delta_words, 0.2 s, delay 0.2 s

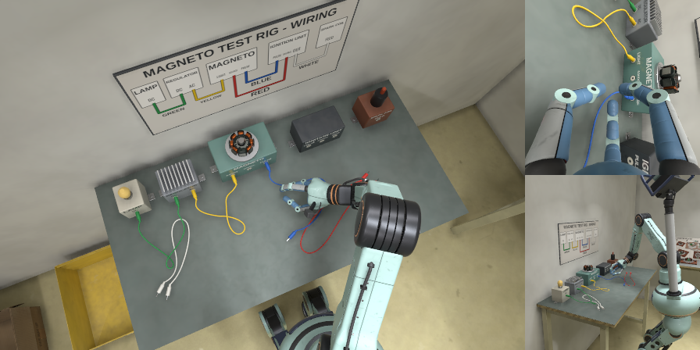R 85 1095 312, -82 54 20, -5 -42 91, 23, tips 0 -20 147, 16 10 146, -17 10 147. Base. Camera 2003, 1 95 32, 100 -1 0

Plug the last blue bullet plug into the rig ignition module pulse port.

R right 12 down 1 near 18 ccw 18 tipright 1 close 1t500500500i500500500m500500500 B500500500
